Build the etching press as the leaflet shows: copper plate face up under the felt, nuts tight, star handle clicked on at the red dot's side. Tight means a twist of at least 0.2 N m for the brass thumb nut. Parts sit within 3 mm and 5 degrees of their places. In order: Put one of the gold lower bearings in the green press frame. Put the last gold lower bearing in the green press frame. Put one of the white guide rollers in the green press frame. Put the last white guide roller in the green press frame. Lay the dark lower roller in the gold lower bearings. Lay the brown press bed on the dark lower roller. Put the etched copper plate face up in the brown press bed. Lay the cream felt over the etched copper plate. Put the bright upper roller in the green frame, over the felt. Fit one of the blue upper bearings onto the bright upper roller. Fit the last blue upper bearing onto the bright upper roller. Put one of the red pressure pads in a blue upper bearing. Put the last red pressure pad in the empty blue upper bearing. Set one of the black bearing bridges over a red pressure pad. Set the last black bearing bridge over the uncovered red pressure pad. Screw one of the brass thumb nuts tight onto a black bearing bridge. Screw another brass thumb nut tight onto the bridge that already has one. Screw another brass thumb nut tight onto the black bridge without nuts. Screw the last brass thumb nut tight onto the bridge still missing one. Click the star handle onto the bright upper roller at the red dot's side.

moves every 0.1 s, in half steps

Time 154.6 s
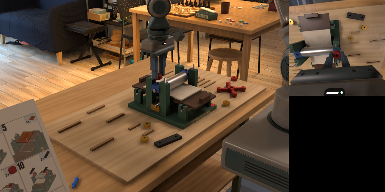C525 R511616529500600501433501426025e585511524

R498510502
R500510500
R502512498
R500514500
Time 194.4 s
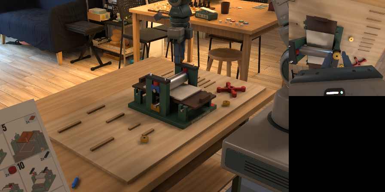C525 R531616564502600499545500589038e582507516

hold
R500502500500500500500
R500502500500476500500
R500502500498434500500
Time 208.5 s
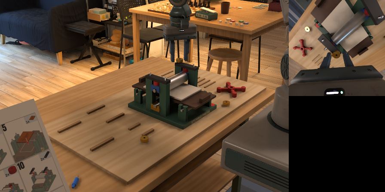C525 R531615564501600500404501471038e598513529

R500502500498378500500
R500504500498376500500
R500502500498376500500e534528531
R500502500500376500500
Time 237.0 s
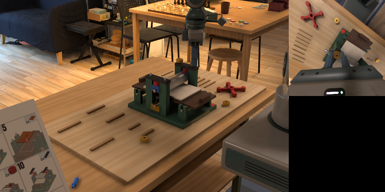C525 R543615553501600499481499402023e614513529

R496502503502624500500
R496502503502624500500e462466456
R496502503500622500500
R496502503500622500500
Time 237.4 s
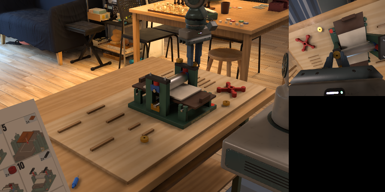C525 R543615553501600499413500451023e607507521

R496502503502624500500
R496502503502624498500e468482467
R496502503502624498500
R496502503500624500500
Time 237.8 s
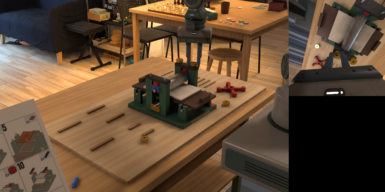C525 R543615553501600499403501523023e600503515

R496502503502624500500
R498502502502622500500e478490475
R498504502500622500500
R498504502500616500500
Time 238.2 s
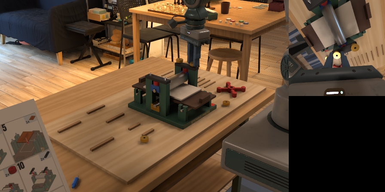C525 R543615553500600499463501593023e595501511

R498502502500576500500
R498502500500532498500
hold
hold
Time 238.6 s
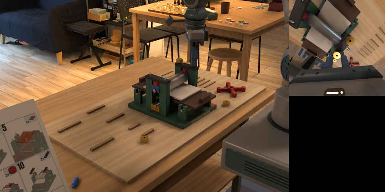C525 R543615553501600499497501600023e592501509

hold
R498502500500498500515
hold
hold
R500504500
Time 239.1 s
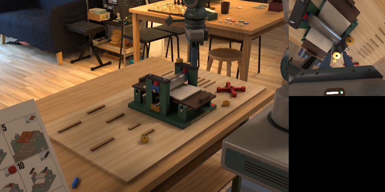C525 R542615554501600499497501600038e592501509

R502504500500474500500
R500504500500428500500
R502502500500392500500e526504512
R500502500500378500500
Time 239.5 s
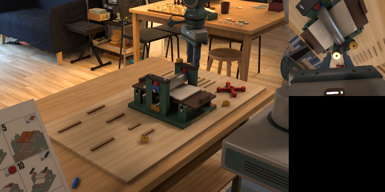C525 R542615553501600499457501590038e594502511

R502502502500378502500
R500502500498376502500e530506519
R500504500498376500500
R500502500500378500500e533512525
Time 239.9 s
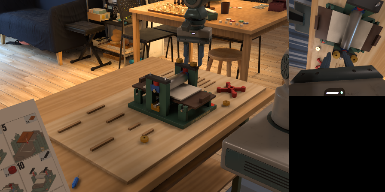C525 R543615553501600499403501526038e600503515

R500502500500378500500
R500502500500376500500
R500504500500376500500e538518530
R500504500500378502500
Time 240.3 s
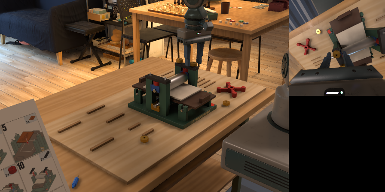C525 R542615553501600499412501453038e606507522

R502502500500378502500
R500502500500378500500e541530538
R498502500500376500500
R500504502500376500500
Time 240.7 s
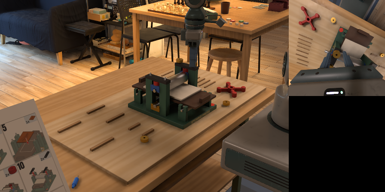C525 R542615553501600499488499401038e615513530

R502502500500378500500e539542540
R500502498500378500500
R500502500500378500500
R500504502500376500500e533552537
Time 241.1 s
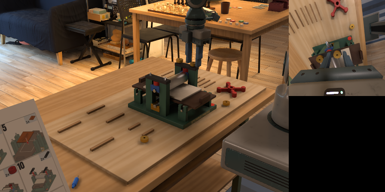C525 R542615554501600499567499426038e622522538

R500504500500376500500
R502504500498378500500
R500502500500404500500e519540527
R500502500500448500500
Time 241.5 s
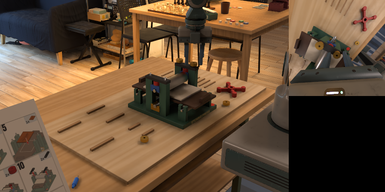C525 R543615553501600499600499490038e627533545

hold
hold
hold
R500502500500500500462
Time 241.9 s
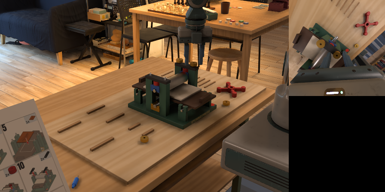C525 R542615554501600499600499504038e627534546

hold
hold
hold
R500502498500526500500
